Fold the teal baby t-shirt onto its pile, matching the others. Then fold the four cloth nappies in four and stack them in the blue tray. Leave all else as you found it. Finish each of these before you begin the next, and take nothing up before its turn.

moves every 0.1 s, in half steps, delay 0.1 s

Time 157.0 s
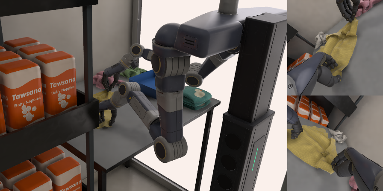C525 R466671617490599498402490483000t515548621i521555625m504551624r488549622l473551609e569641605 L468685561495600504583506444029t515473624i521430626m504430625r488430622l472428610e531660480

Lt501493499i500505499m500502499r500505500
L502508496t501486496i500508498m500504498
Lt502482495i500509498m500505498
Li500507498r500502500l501501500
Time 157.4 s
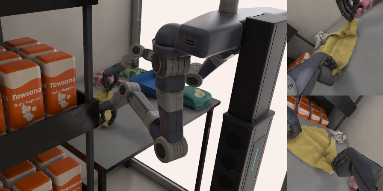C525 R466671617490599498402490483000t515548621i521555625m504551624r488549622l473551609e569642605 L469686561495600503583506444014t516463622i521436624m504433624r488435622l472434610e531660480

Lt499514504i500495502m500499502r500497500l501497500
Lt498518505i500492503r500497500
Lt498517504i500491503
Lt499513503i500496501
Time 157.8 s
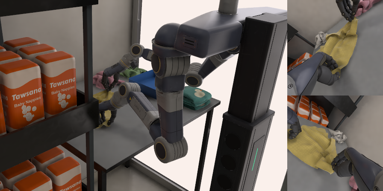C525 R466671617490599498402490483000t515548621i521555625m504551624r488549622l473551609e569641605 L468685561495600504583506444018t515466623i521433626m504433625r488433622l473431610e531660480

Lt500509503i500502500m500501500r500501500l500501500
L502506496t500506502i500504500m500502500r500502500l500502500
Lt500504501i500504499r500501500l500501500
L505508494t500499500i500504499m500502499r500507500l500507500
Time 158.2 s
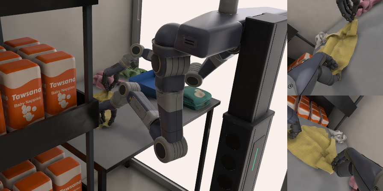C525 R466671617490599498402490483000t515548621i521555625m504551624r488549622l473551609e569641605 L468685561495600504583506444020t515469624i521434626m504434626r488434622l473432610e531660480

Lt501493498i500506498m500503499r500507500
Lt501488497i500507498m500504499
L502506498t502484494i500509497m500505498
Ll500501500
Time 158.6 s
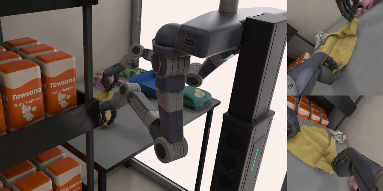C525 R466671617490599498402490483000t515548621i521555625m504551624r488549622l473551609e569642605 L469686560495600503583506444005t516460622i521441624m504438624r488441622l473439610e532660480

Lt501492497i499505498m500503499r500501500l500502500
Li499505499
Lr500501500
L502502496t501491497i500506499r500502500
Li500507498m501503500l500501500
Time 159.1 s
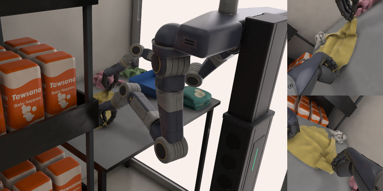C525 R466671617490599498402490483000t515548621i521555625m504551624r488549622l473551609e569641605 L469686561495600504583506444001t516457621i520442624m504440624r488442622l473441610e532660479

hold
Lt501490496r500501500l500502500
Li500508498m500503499r500501500
L504502496
Lt501489496r500501500
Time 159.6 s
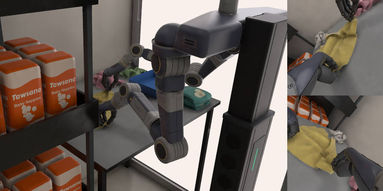C525 R466671617490599498402490483000t515548621i521555625m504551624r488549622l473551609e569641605 L469686560495600504583506444001t516458621i521443624m504441624r488444622l473443610e532660479

L502504498i499508497m500503499r500501500
Ll500501500
Lt501488495m500504499r500501500
Li500509497
hold
Lr500501500
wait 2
L500494498500500500500
L498482498
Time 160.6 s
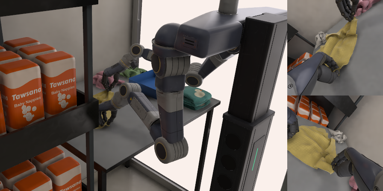C525 R466671617490599498402490483000t515548621i521555625m504551624r488549622l473551609e569641605 L469686560495600504583506444000t516458622i521443625m504442624r487446622l473444610e532660479

L496472498500502502500l500501500
L496468498
L492464497502504502500
L488460499504504502500
